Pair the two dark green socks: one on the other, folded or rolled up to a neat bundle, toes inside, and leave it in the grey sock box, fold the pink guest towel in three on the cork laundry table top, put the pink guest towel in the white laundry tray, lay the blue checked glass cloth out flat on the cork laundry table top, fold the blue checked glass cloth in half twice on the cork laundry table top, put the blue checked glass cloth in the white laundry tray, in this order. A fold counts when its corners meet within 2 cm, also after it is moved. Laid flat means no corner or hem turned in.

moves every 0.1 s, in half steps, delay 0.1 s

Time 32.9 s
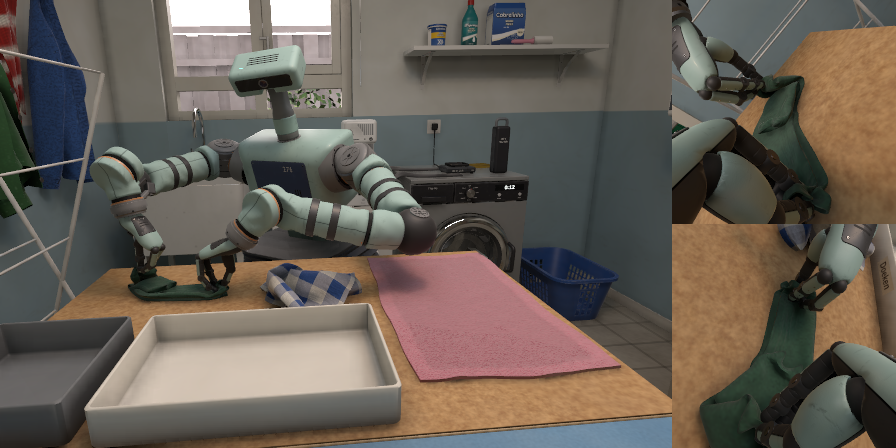C515 R403573449468593520579537451000t513523603i517534602m504532602e372539515 L438582443487599499599513503000t513478604i517465603m504466603e538555446

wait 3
Rt502515496i499494497m500501500
Rt501507499i501506502m499511503
Rt500498501i501521503m500523504
Rt500493501i501524502m499526503
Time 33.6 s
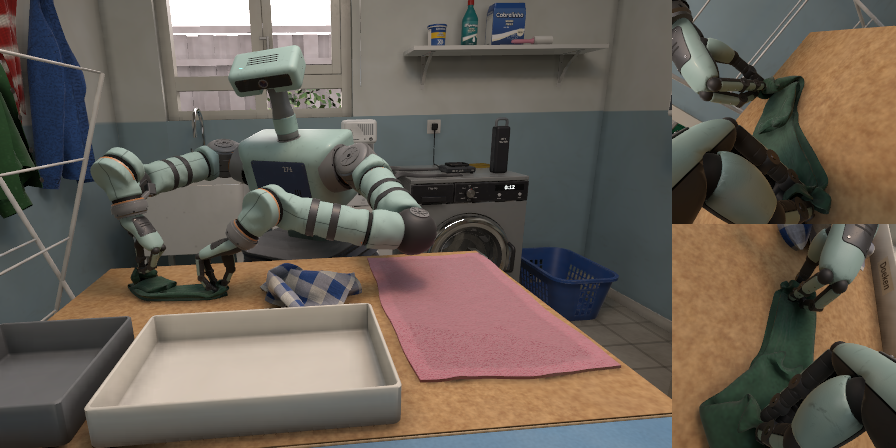C515 R404573449468593520579537451000t513525603i517536603m504535603e372540515 L438582443487599499599513503000t513478604i517465603m504466603e538555446

Ri500521501m499517500
Ri500512500m499509500
Rm500503500
hold
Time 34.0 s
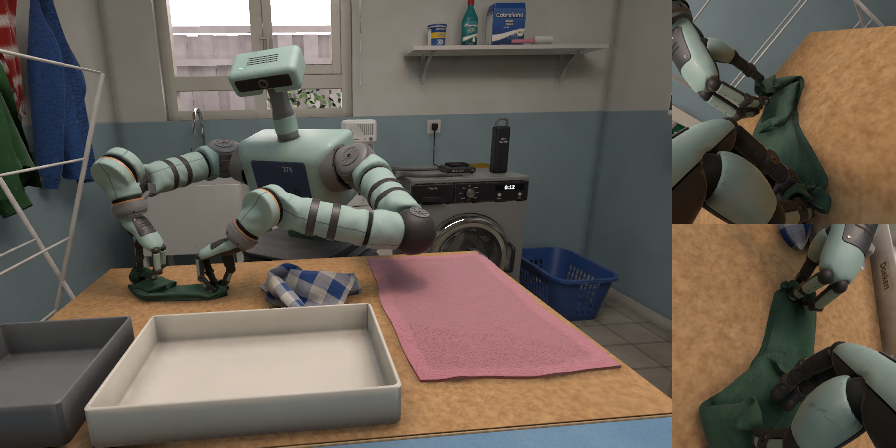C515 R404573449468593520579537451028t513519604i518559606m503559605e372540515 L438582443487599499599513503000t513478604i517465603m504466603e538555446

hold
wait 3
R506496498
R520494491
R527474486
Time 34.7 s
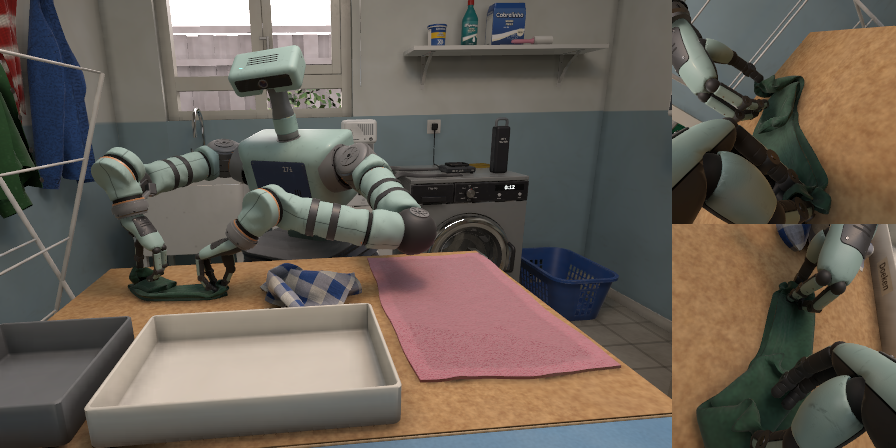C515 R405573448468593520579537451030t513518604i518561606m504560605e372539515 L438582443487599499599513503000t513478604i517465603m504466603e538555446

R523444487
R503440509497504497500
R473458542490512491500
R452484566486518484500 Lt501480494
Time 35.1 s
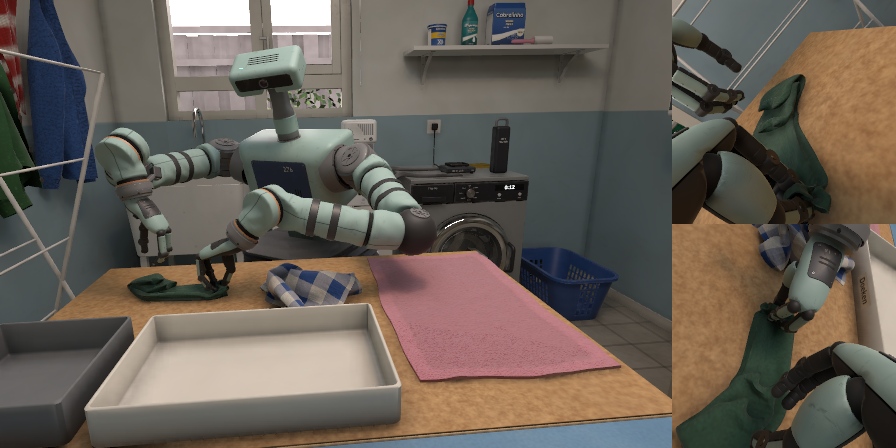C515 R408563448471594518578535448030t513518604i518561606m504560605e375533513 L438582443487599499599513503000t513477604i517465603m504466603e538555446

R443500578485522482500e415544588
R442508581487524481500e423550598
R442512581487524481500
R444512580485522482500
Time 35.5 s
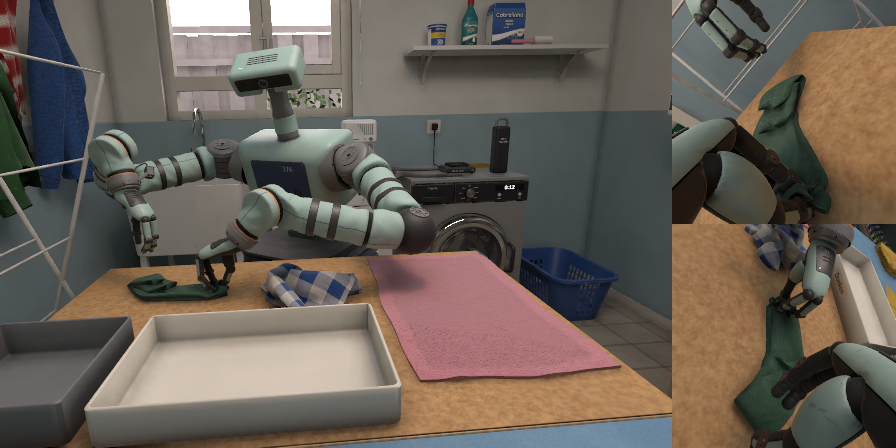C515 R396564464486598510572518433030t513518604i518561606m504560605e356541532 L438582443487599499599513503000t513477604i517465603m504466603e538555446

R445510577486522484500
R452510566489520487500 L499504503500500500500
R465508549491514488500
R479504531495508493500
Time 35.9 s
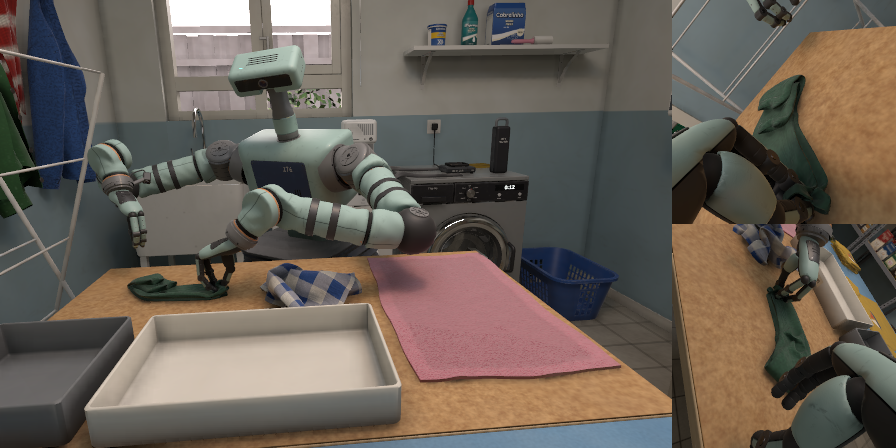C515 R386566479498600501561502421030t513518604i518561606m504560605e346548556 L438582443487599499599513503000t513477604i517465603m504466603e538555446

R492502513
R497500503
hold
hold
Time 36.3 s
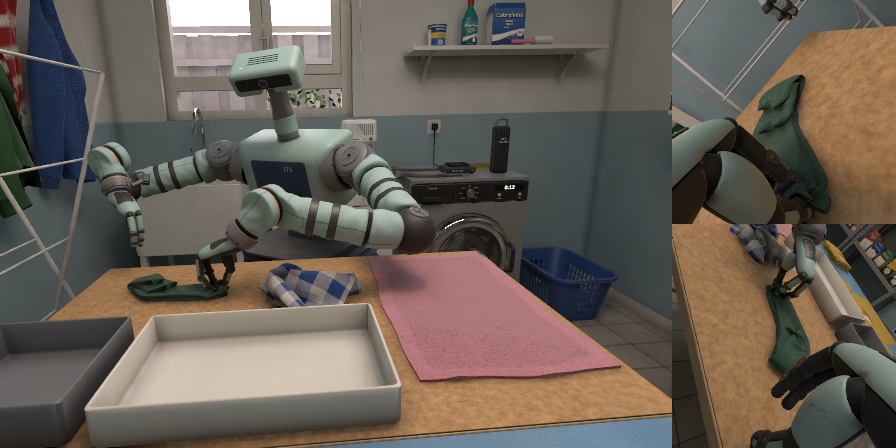C515 R384567482499600500560500420030t513518604i518561606m504560605e344549563 L438582443487599499599513503000t513477604i517465603m504466603e538555446

hold
L487484505501504496500
L473462508501510491500
L462442512500514487500
L457434516498516484500
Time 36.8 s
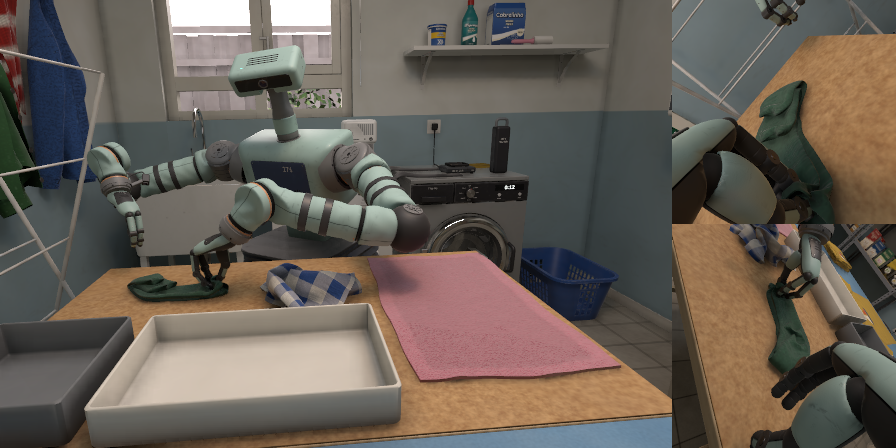C515 R384567481499600500560500420030t513518604i518561606m504560605e344549563 L435578444491600500600509499000t513477604i517465603m504466603e533552443

L447438519497520480500
L441452519496522478500
L437466521496524478500
L437478521496524478500
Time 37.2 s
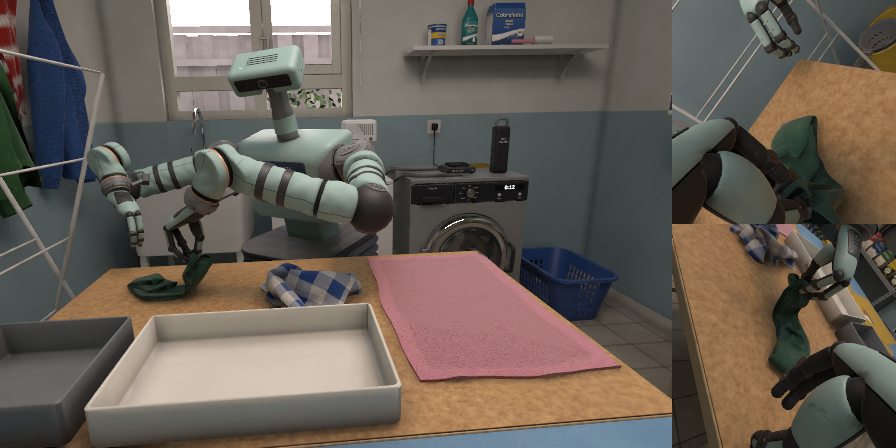C515 R384567482499600500560500420030t513518604i518561606m504560605e344549563 L424566447506600498599494484000t513477604i517465603m504466603e514541439

L435496521494524479500
L436512523493524481500
L440524522492524484500
L447532519493522486500
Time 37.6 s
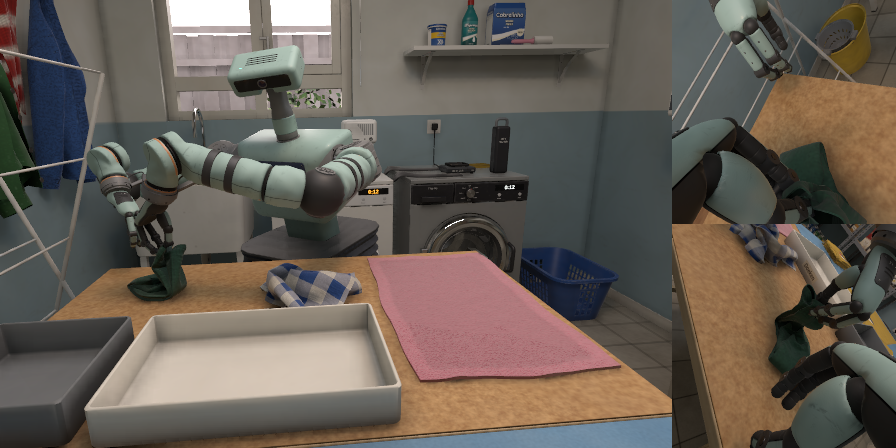C515 R384567482499600500560500420030t513518604i518561606m504560605e344549563 L410565451522597492591476467000t513477604i517465603m504466603e491534443

L459536515494518489500
L472534512495512493500
L488520507497506497500
hold
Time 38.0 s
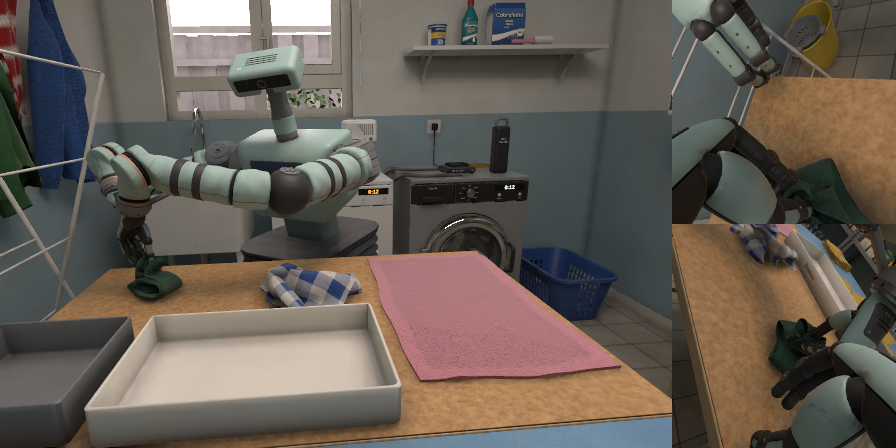C515 R383567482500600500560500420030t513518604i518561606m504560605e344549563 L400573455530594485583466456000t513477604i517465603m504466603e477535450

hold
hold
hold
hold
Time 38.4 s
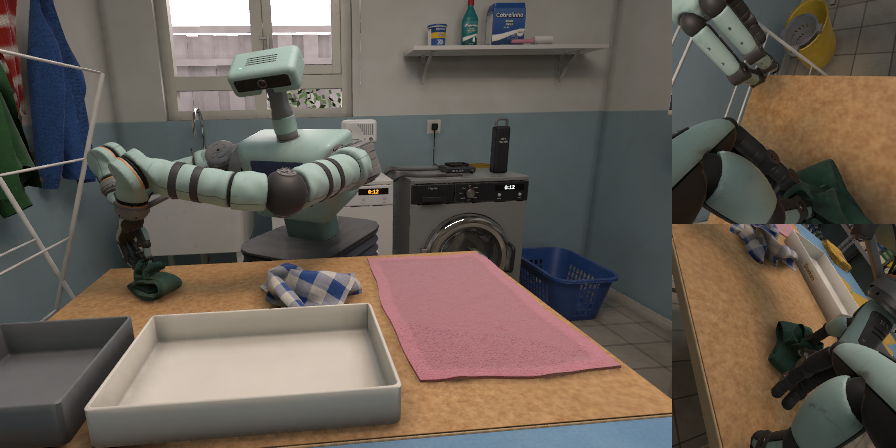C515 R383567482500600500560500420030t513518604i518561606m504560605e344549563 L399574455530594484583466455000t513477604i517465603m504466603e476536450

L504498499
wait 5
Li498509495m501502499
Lt501486496i499501499m500496501
Lt500495499i501487502m499485502
Lt499500501i501481503m499480503
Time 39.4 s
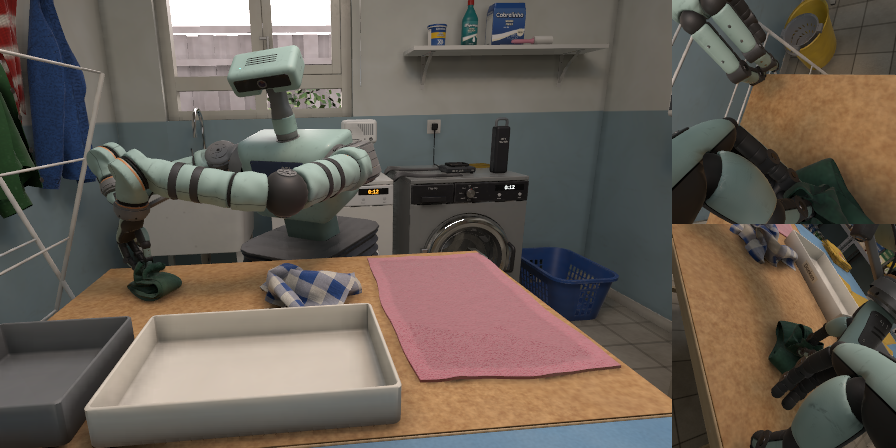C515 R383567482500600500560500420030t513518604i518561606m504560605e344549563 L399574454530594484583466456000t513476604i517464603m503465603e476536450

Lt499503501i500481501m500482501
Li500488500
Lt500502500i500496500m501496500
hold
